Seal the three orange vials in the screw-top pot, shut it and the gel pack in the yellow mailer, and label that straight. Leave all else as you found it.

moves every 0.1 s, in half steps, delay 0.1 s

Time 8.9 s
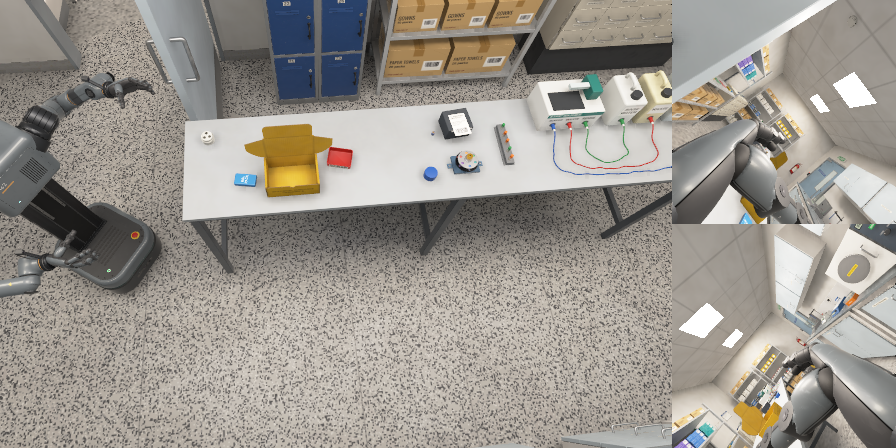C568 R282880379564485575574486434096t517487622i529606624m506607625r482607621e152884331 L315850519564485425426515434096t517513622i529394624m506393625r482393621e198915550

hold
Lm500502500
Lm500519499r501511502
Lm500544486r504542495
Li500501500m500556464r505564468
Lm500543457r504553450
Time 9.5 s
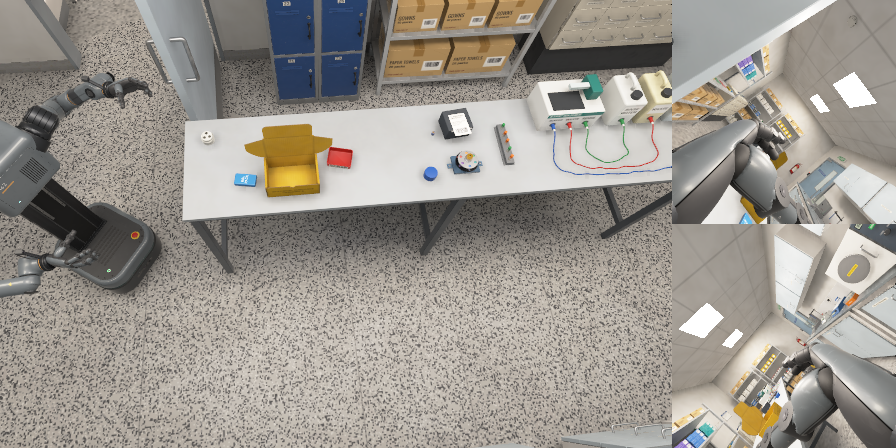C568 R282880379564485575574486434096t517487622i529606624m506607625r482607621e152884331 L315850519564485425426515434087t517513622i529394624m506425618r484420621e198915550

Lm500520467r501526455
hold
Lm500502493r500501493
Li500501501m500501496r500500495
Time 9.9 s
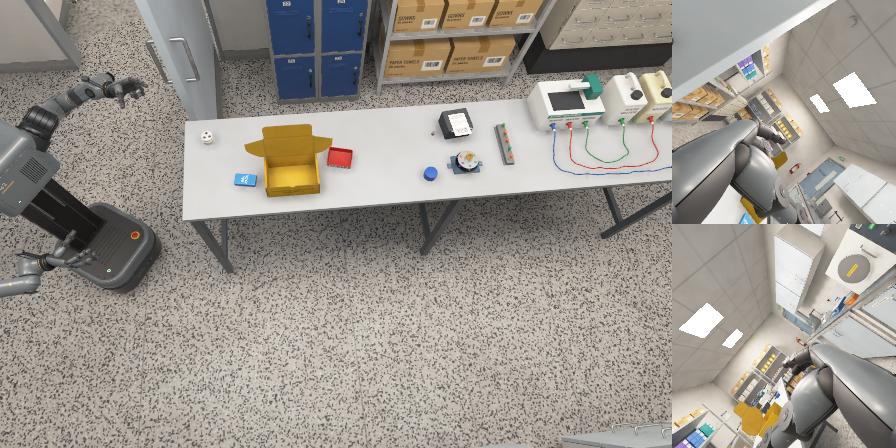C568 R282880379564485575574486434096t517487622i529606624m506607625r482607621e152884331 L315850519564485425426515434071t517513622i529395624m506456579r487460571e198915550

L510514505504500505500t500494502i499510502
L526538512509500514500t500489502
L541560519514500520500i499507501
L551570522520500525500t500495500i500503499
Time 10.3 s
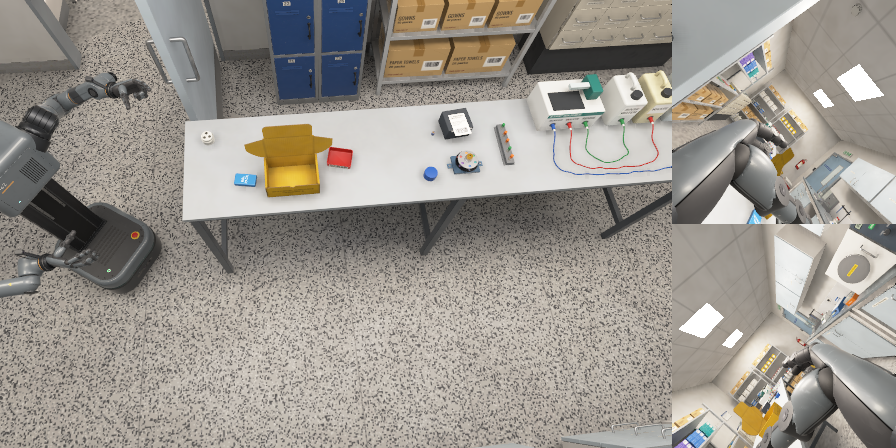C568 R282880379564485575574486434096t517487622i529606624m506607625r482607621e152884331 L320858522565495424425513435057t517504624i528405626m506457575r487460567e199913553

L553576523520502527500t500497500i500503500m500500499r500500499
L553576523521502528500t500483502i499518501m500500497r500500498
L553576523521500528500t500495501i500505501m500500499r500500499
L555578522520500527500t500502499i500496499
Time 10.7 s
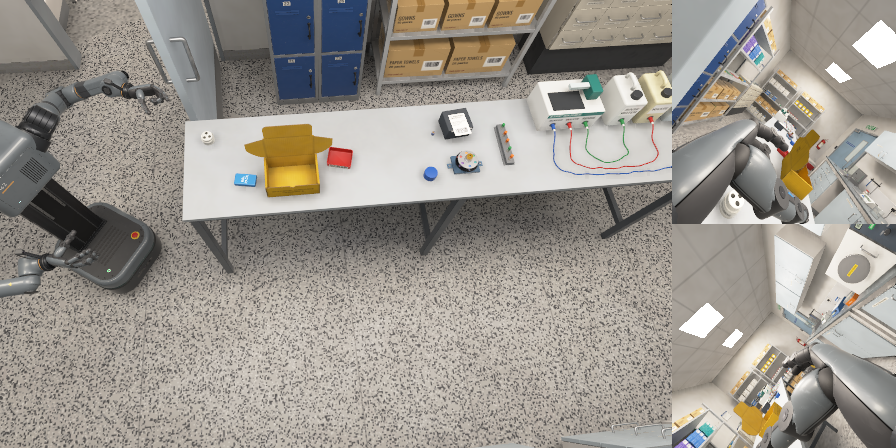C568 R282880379564485575574486434096t517487622i529606624m506607625r482607621e152884331 L332875526562519424422507438040t517493625i527416626m506457573r487460566e205907559

L556578524520500527500m500500501r500500501
L555578522521500528500
L555576522521498528500i500498500
L555576522520498527500t500501500
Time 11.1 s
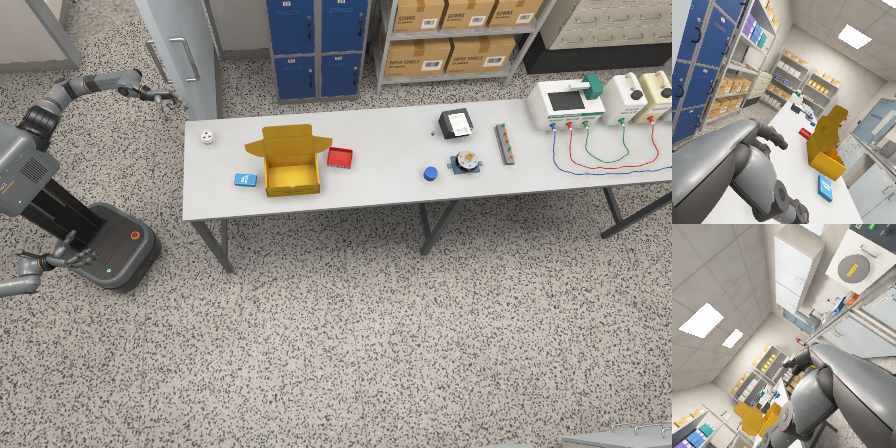C568 R282880379564485575574486434096t517487622i529606624m506607625r482607621e152884331 L342891530556540427421500439053t517501623i528406625m506457574r487460567e212902564

L553576523520500527500
L554576525520500527500
L551568522520500525500
L543558518518500521500
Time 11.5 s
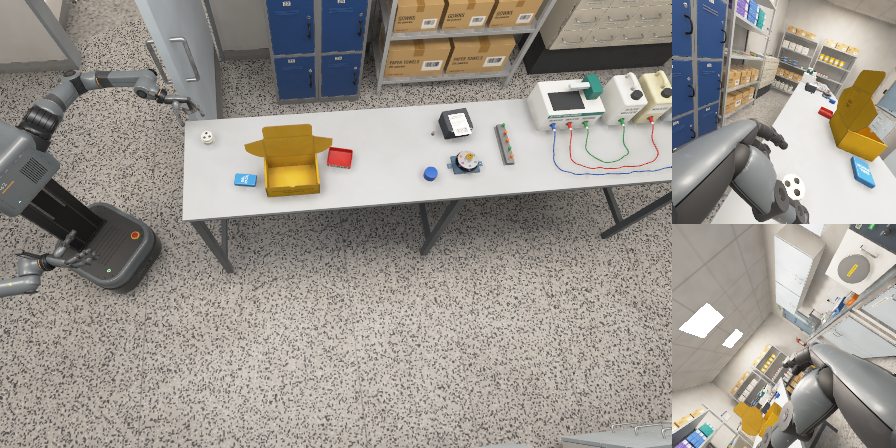C568 R282880379564485575574486434096t517487622i529606624m506607625r482607621e152884331 L355910536544562435421493440054t517501623i528406625m506457574r487460567e228893568

L528538513512500515500
L511516507
L501502502503498501500
hold
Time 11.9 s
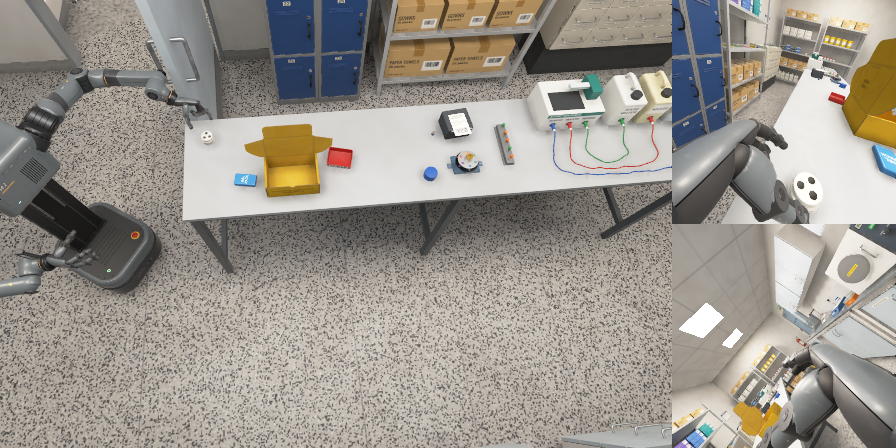C568 R282880379564485575574486434096t517487622i529606624m506607625r482607621e152884331 L359915538540568439421491439054t517501623i528406625m506457574r487460567e233890568

L499498498
hold
Lt500499500
L504510492t500497500i500502500
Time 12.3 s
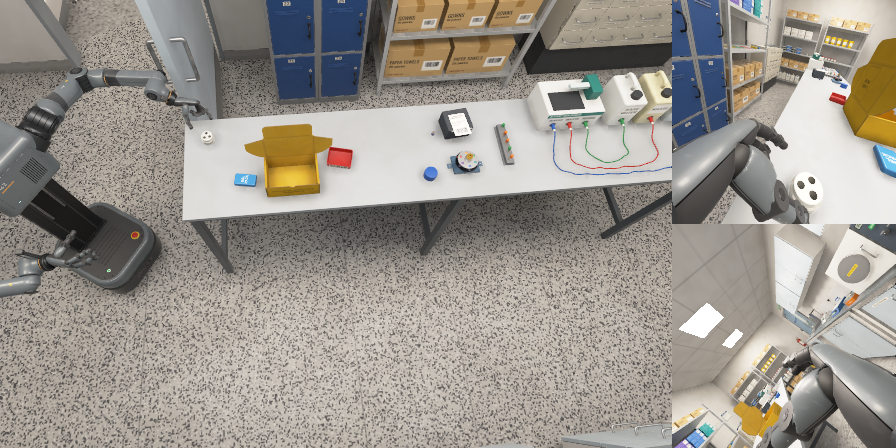C568 R282880379564485575574486434096t517487622i529606624m506607625r482607621e152884331 L359915537540569439422491439054t517501624i528406625m506457574r487460567e233890568

L508528482t500492501i499507501m500500499r500499498
L512540474t500501500i500501500m500500501r500499500
L513546472t500502500
L511540472497500499500r500500501
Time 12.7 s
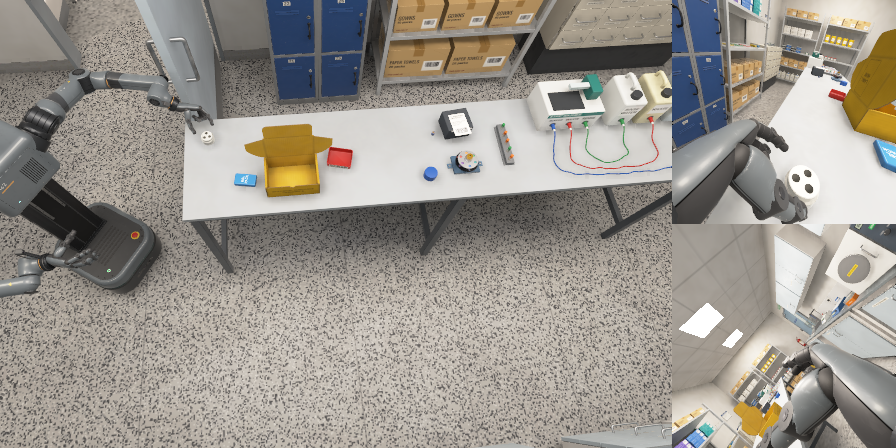C568 R282880379564485575574486434096t517487622i529606624m506607625r482607621e152884331 L361923532540569439421491439050t517499624i528409625m506457575r487459566e236891567

L509534479
L509530484
L511528483
L508522486
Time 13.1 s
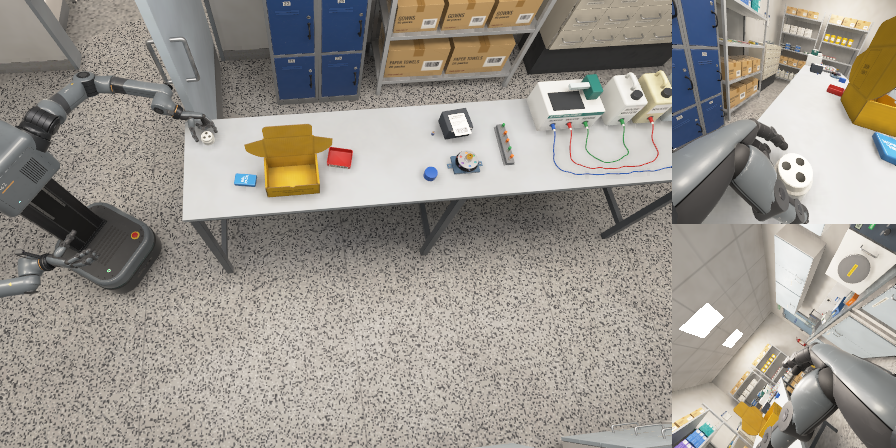C568 R282880379564485575574486434096t517487622i529606624m506607625r482607621e152884331 L363930528540568438421490439052t517500624i528407625m506457575r487459567e239894566

hold
hold
hold
Lt500495500i499505500
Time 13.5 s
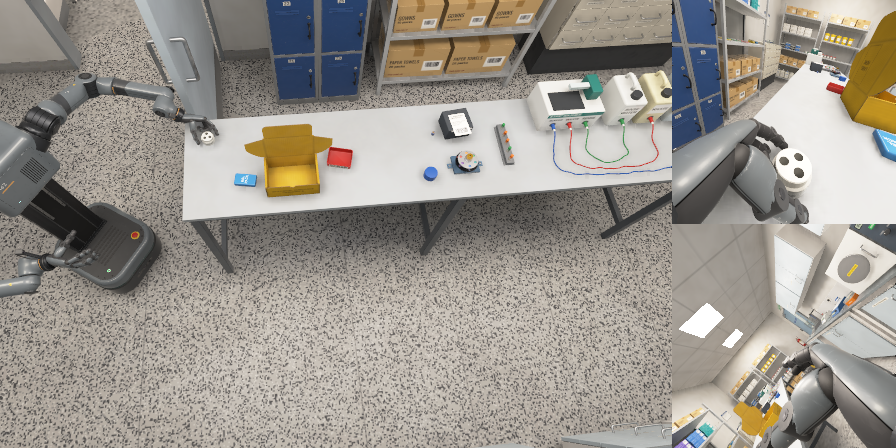C568 R282880379564485575574486434096t517487622i529606624m506607625r482607621e152884331 L364931527540568438421491439052t517500624i528407625m506457575r487459567e240895565

Lt500489500i499511500
Lt500489500i499511500
L500500500t500489500i499511500
Lt500490500i499510500
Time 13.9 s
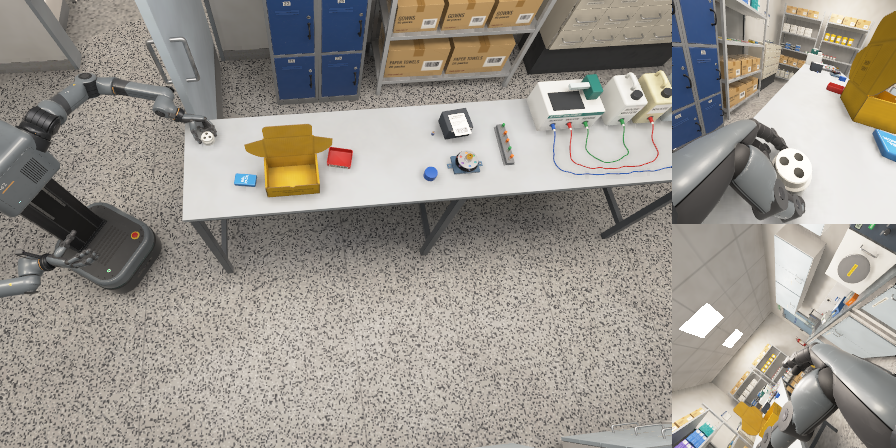C568 R282880379564485575574486434096t517487622i529606624m506607625r482607621e152884331 L364931527540568438421491439037t517490624i527418625m506457575r487459567e239895565

Lt500496500i500501500
Lt501498500i500504499m500500499
Lt501493499i499509498m500500497r500500497
Lt501490499i499514498
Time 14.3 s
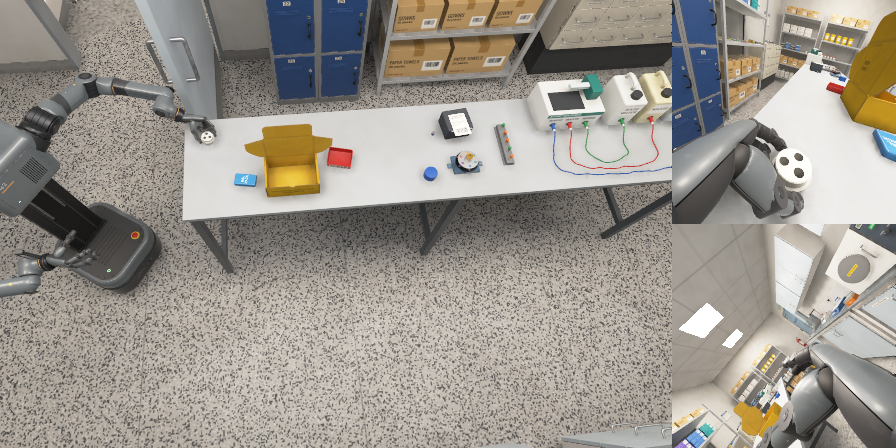C568 R282880379564485575574486434096t517487622i529606624m506607625r482607621e152884331 L364931527540568438422490439034t517488624i527420625m506457575r487459567e240895565

Lt501489499i499512499m500500497r500500497
Lt501486498i499514498m500500497r500500497
Lm500500497r500500497
Lt501486499m500500497
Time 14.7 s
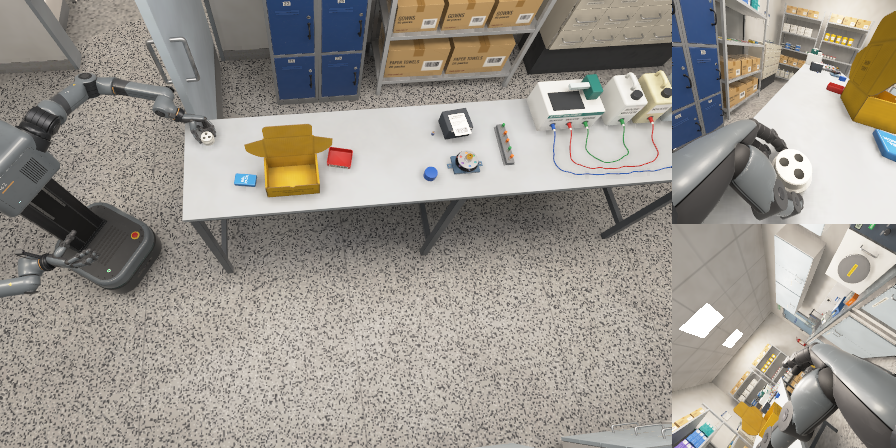C568 R282880379564485575574486434096t517487622i529606624m506607625r482607621e152884331 L364931527540568438422490439033t516488623i526422625m506456570r487459562e240895565

Lm500500497r500500497
hold
L499484498t502486499m500500497r500499497
L498458494500502500500
L486446473500506500500m500500497r500499498
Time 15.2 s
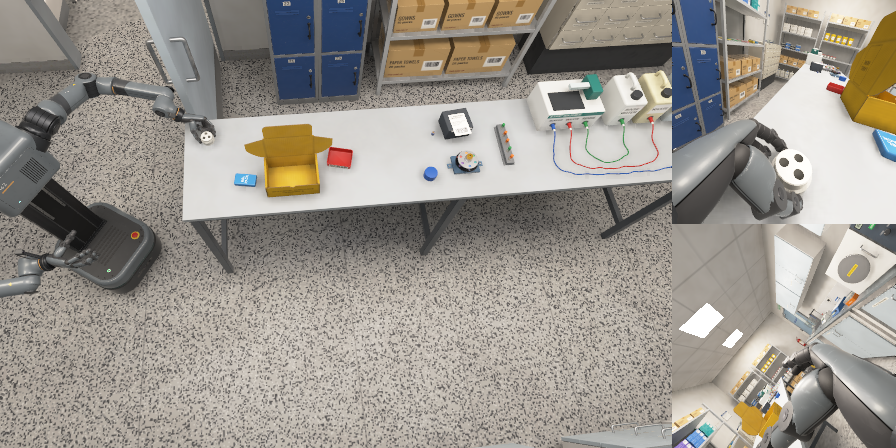C568 R282880379564485575574486434096t517487622i529606624m506607625r482607621e152884331 L364929527540568438421490439033t515488624i526422625m506456567r487459558e240893566

L467452446497510499500
L455468425495514498500
L448480412495516498500t503486499m500499499r500499499
L448488411496518500500
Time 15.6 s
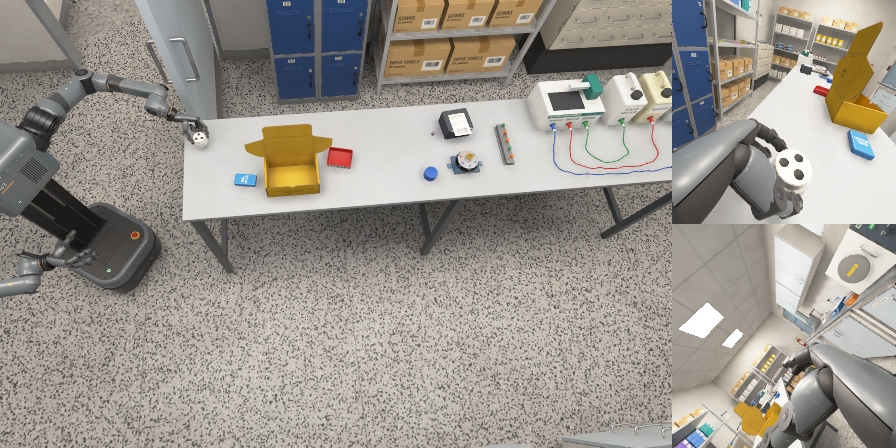C568 R282880379564485575574486434096t517487622i529606624m506607625r482607621e152884331 L356920515536566434417490445033t515488624i526422625m506456564r487458557e236891567

L448490411494518500500
L446492411493518498500e490514497
L445490409495518498500
L447488409495518498500
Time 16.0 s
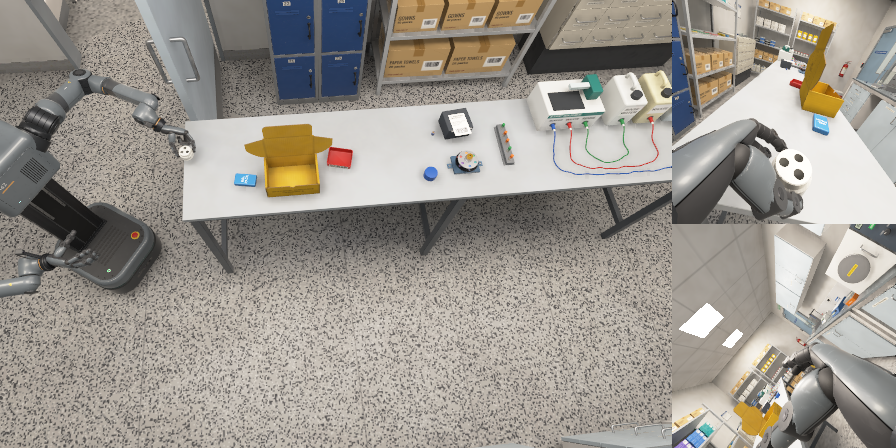C568 R282880379564485575574486434096t517487622i529606624m506607625r482607621e152884331 L344917495528563427410490457033t516488624i526422625m506455564r486457556e234893567

L448490411494518500500
L447490413494518500500
L447490413495516498500
L451490418495516498500
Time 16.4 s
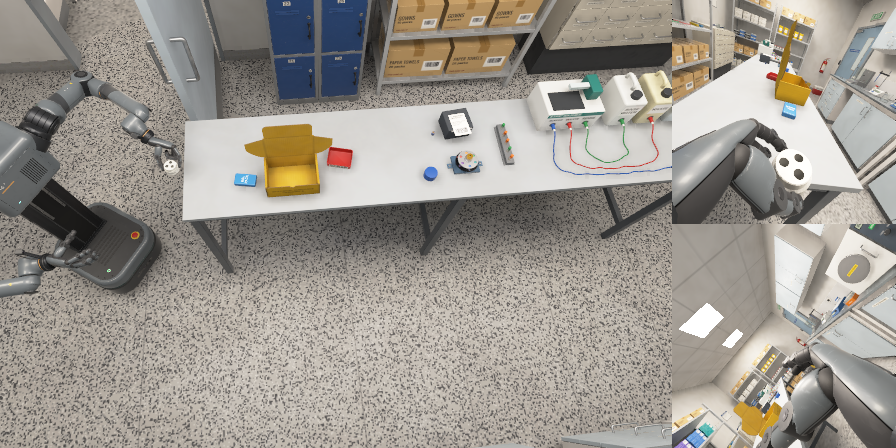C568 R282880379564485575574486434096t517487622i529606624m506607625r482607621e152884331 L333915476519560422406490469033t516488624i526422625m506455564r486457556e237894566

L459492430496514500500
L473494455498510501500
L489496483498504501500
hold
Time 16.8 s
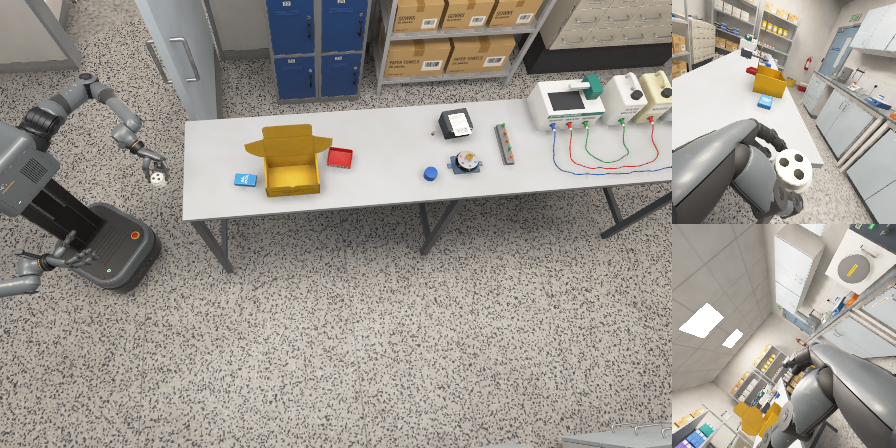C568 R282880379564485575574486434096t517487622i529606624m506607625r482607621e152884331 L325913463513558420403490477033t516488624i526422625m506455564r486457556e240895565

L501500502
hold
R500496500 L500496500
R500484500e500484500 L500484500e499488498
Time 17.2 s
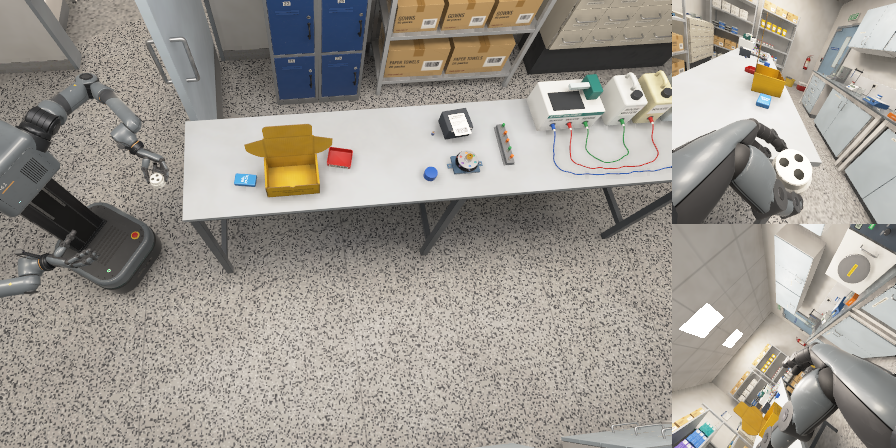C568 R282880379564485575574486434096t517487622i529606624m506607625r482607621e152884331 L325913463513558419403490477033t516488624i526422625m506455564r486457556e240895565

R500470500e500468500 L500470500e499470498
R498458501e500456500 L498458501e500458500
R498448501e498456501 L498448501e503456501
R500450500e500458500 L500450500e502458499
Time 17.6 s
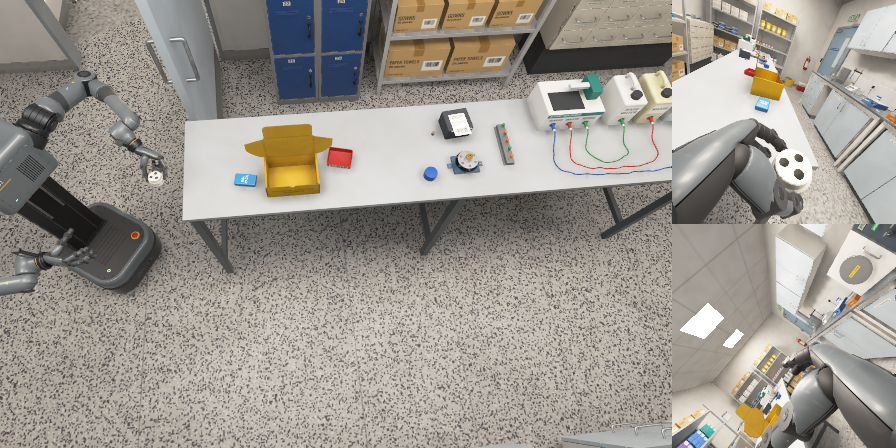C568 R282873379564485575574486434096t517487622i529606624m506607625r482607621e152875331 L325906463513558419403490477033t516488624i526422625m506455564r486457556e240887565

R500456500e500458500 L500454500e502458499
R500462500e500460500 L500462500e500460500
R500462500e500462500 L500464500t504486499e500462500
R500462500e500462500 L500464500e500462500
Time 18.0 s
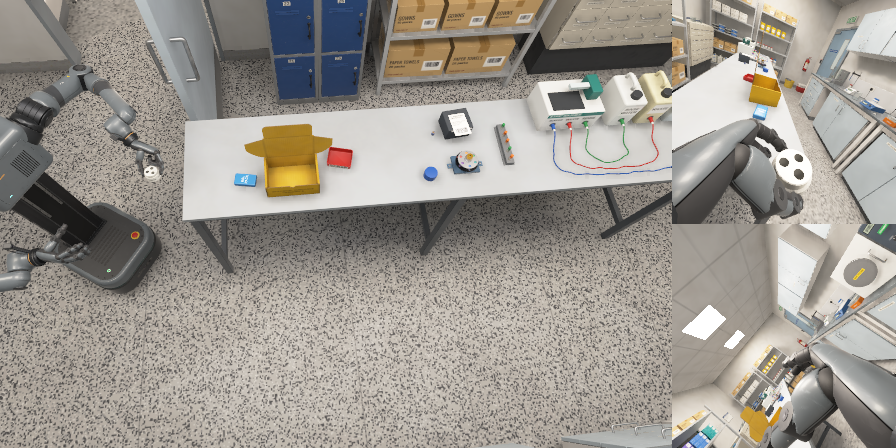C568 R282864379564485575574486434096t517487622i529606624m506607625r482607621e152869331 L325897463513558419403489477033t516488624i526422625m506455564r486457556e240881565

R500460500e500462500 L500460500e500460500
R500460500e500460500 L500458500e500460500
R500460500e500460500 L500458500e500460500
R498464501e500460500 L500464500e498462501
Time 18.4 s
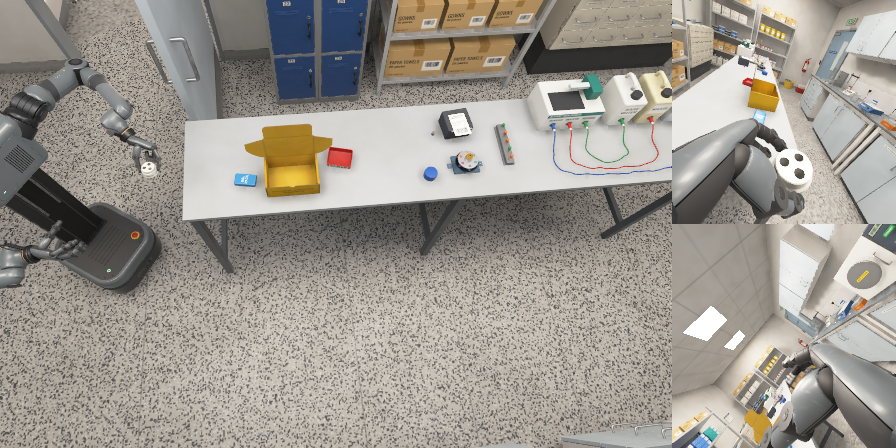C568 R282854379564485575574486434096t517487622i529606624m506607625r482607621e152858331 L325887463513558419403489477033t518488624i526422625m506455564r486457556e240870565

R498476501e500466500 L500474500e496464500
R500490500
hold
Lt501486498
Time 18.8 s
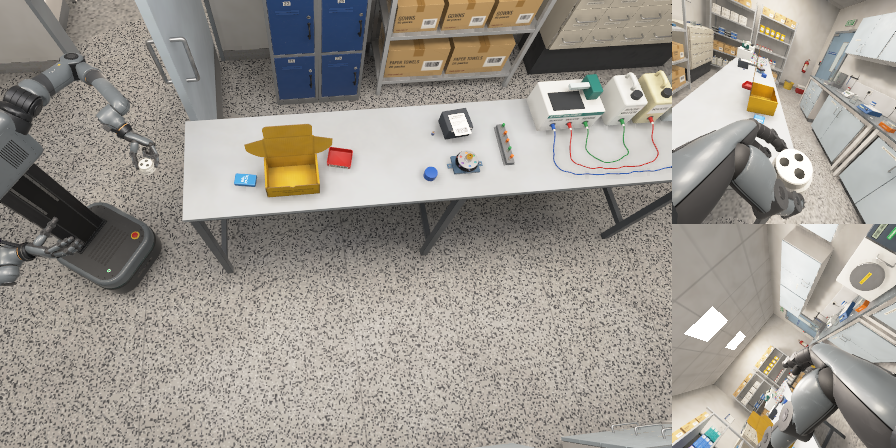C568 R282850379564485575574486434096t517487622i529606624m506607625r482607621e152854331 L325883463513558419403489477033t518488624i526422625m506455564r486457556e240865565

hold
hold
hold
B503500493
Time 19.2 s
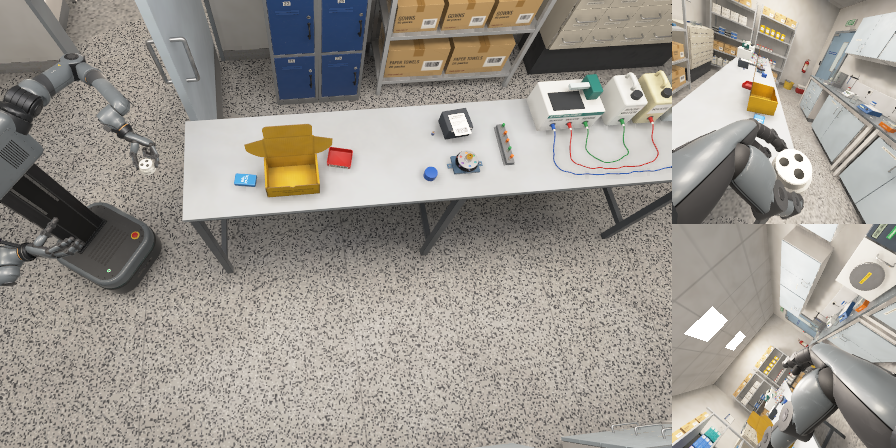C568 R282850379564485575574486434096t517487622i529606624m506607625r482607621e152854331 L325883463513558419403489477033t516488623i526422625m506455564r486457556e240865565

B510500482
B517500467
R504504494 L504502494 B523499455
R504504492 L505502492 B528498444
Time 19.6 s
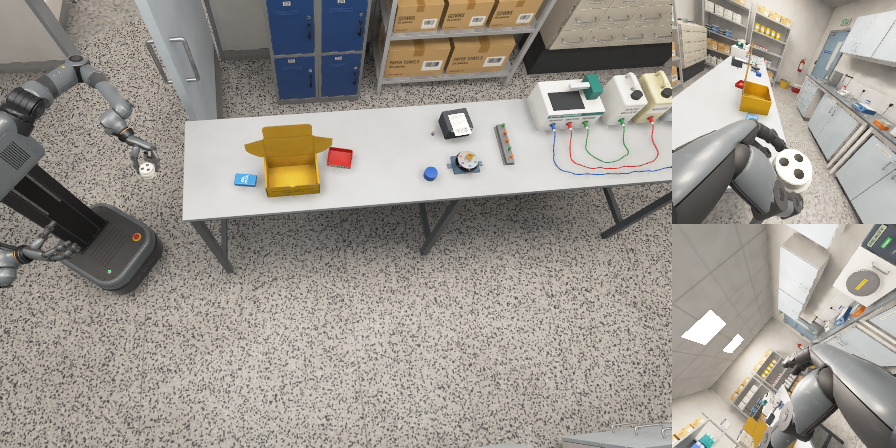C568 R281850371569485571570486430096t517487622i529606624m506607625r482607621e148854331 L329883452508557418402490483033t516488623i526422625m506455564r486457556e254865557

B534498436
R499500496 B537498432
L499500498 B539497428
R499500498 L499500498 B540497423
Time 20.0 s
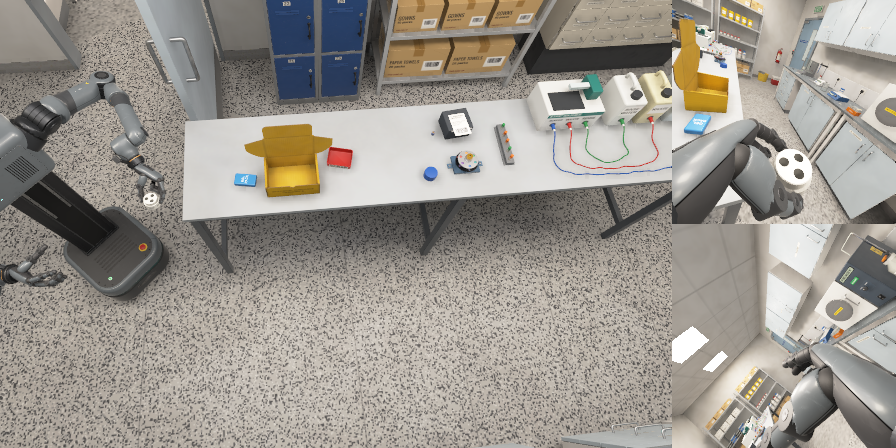C568 R275850345581485557555486418096t517487622i529606624m506607625r482607621e136853333 L338883415492557419401489503033t516488623i526422625m506455564r486457556e287865532

B541497424
B540497427
B537497431
B533498438
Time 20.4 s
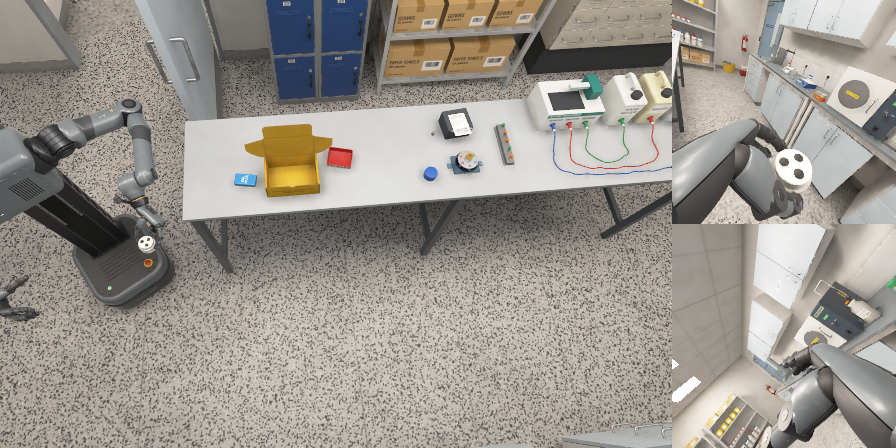C568 R262850318592485537535486407096t517487622i529606624m506607625r482607621e123853337 L340883371473558423404489525033t516488623i526422625m506455564r486457556e315865498

B529498448
R500498504 B523499458
L500498504 B517499468
B511499481
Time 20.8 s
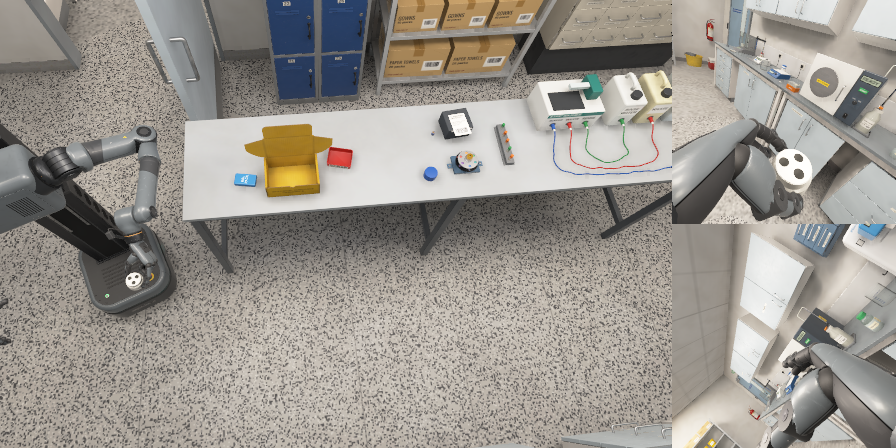C568 R250851301596485522520486403096t517487622i529606623m506607625r482607621e117853341 L335883342462558428409489540033t516488623i526422625m506455564r486457556e329865474

L500498506
R501496504 L500498506 B503499502
B507499507
R501500502 L501498502 B513500511
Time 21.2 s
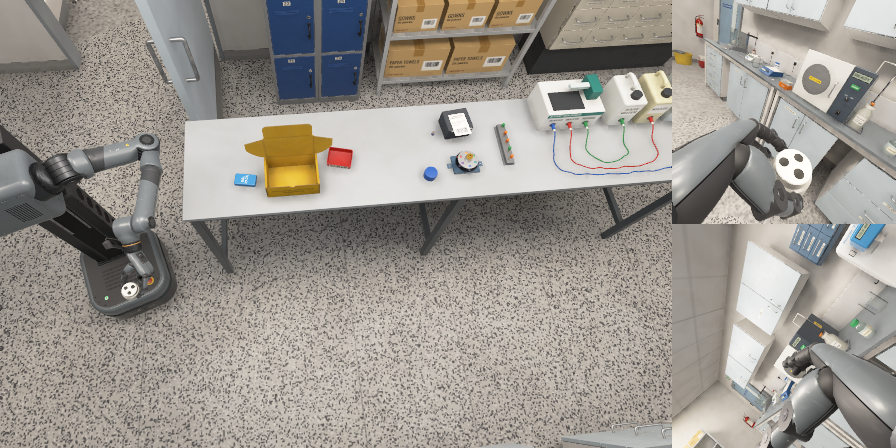C568 R249850299597485521518486403096t517487622i529606623m506607625r482607621e118854339 L334883339461558428409490541033t516488623i526422625m506455564r486457556e330865471

B519500516
B524500521
L503502497 B529500525
R503500501 B534501531
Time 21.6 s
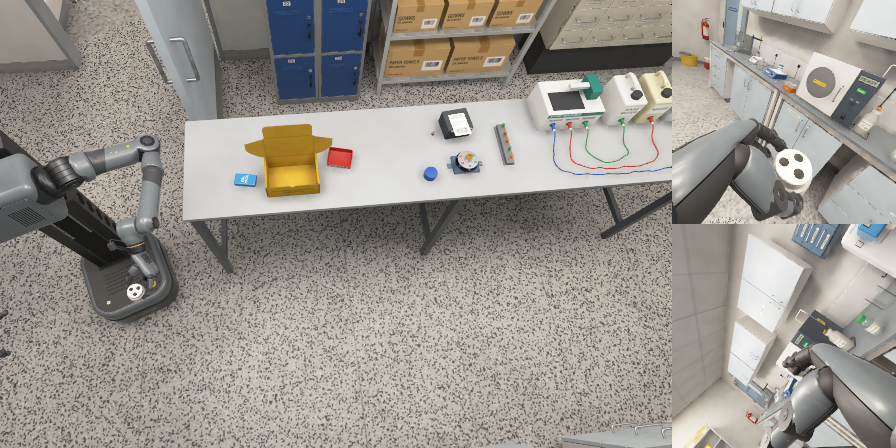C568 R258850292596485524522486404096t517487622i529606623m506607625r482607621e126854326 L342883336464558427408490537033t516488623i526422625m506455564r486457556e332865468

B538501535
R504500499 B543501539
L504502499 B547502541
B552502545
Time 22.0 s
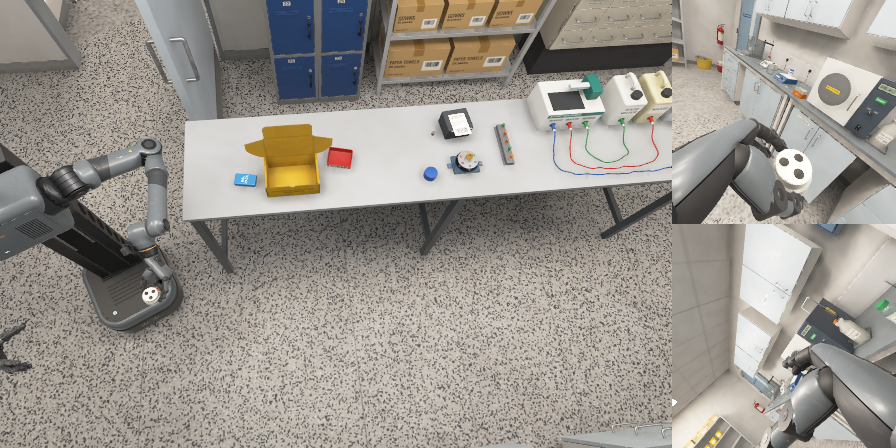C568 R278850282593485534532486406096t517487622i529606623m506607625r482607621e145854301 L357883333471557423405490528033t516488623i526422625m506455564r486457556e334865463

B555503547
B559503549
B562504552
R503500501 B565504553
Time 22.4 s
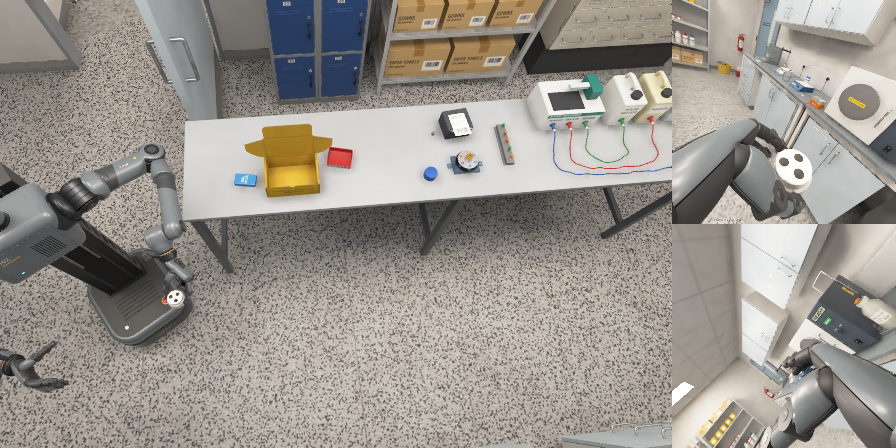C568 R304850271588485545543486411096t517487622i529606623m506607625r482607621e167854277 L377883332481558421402490516033t516488623i526422625m506455564r486457556e338865459

B567504554
B569504555
B571505556
B572505557
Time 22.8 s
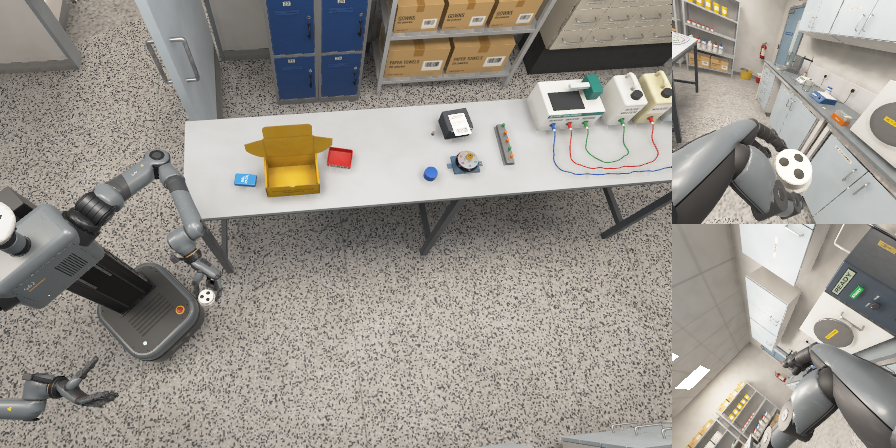C568 R347850261578485560559486420096t517487622i529606623m506607625r482607621e217854238 L407883335496558418401490498033t516488623i526422625m506455564r486457556e346865452

B574505557
B575505557
R503500501 B575505558
L501500502 B575505557
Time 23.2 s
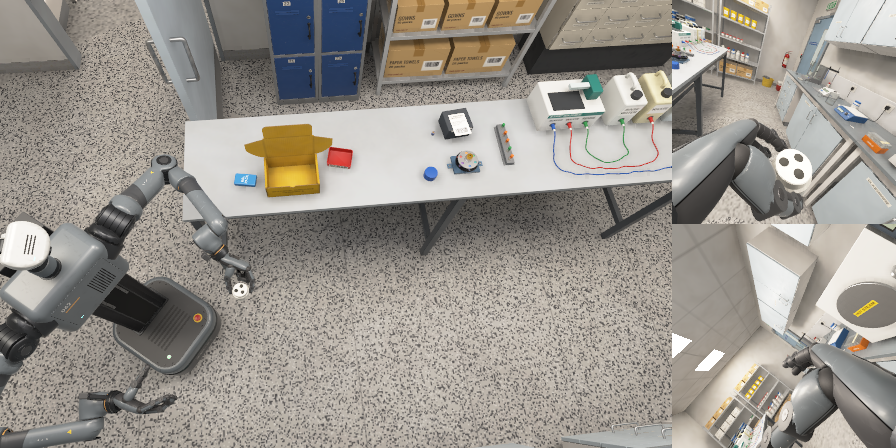C568 R390850259566485574572486432096t517487622i529606623m506607625r482607621e266854213 L436883342511558419403490480033t516488623i526422625m506455564r486457556e354865446

B574505556
B574504556
B573504556
B571504556
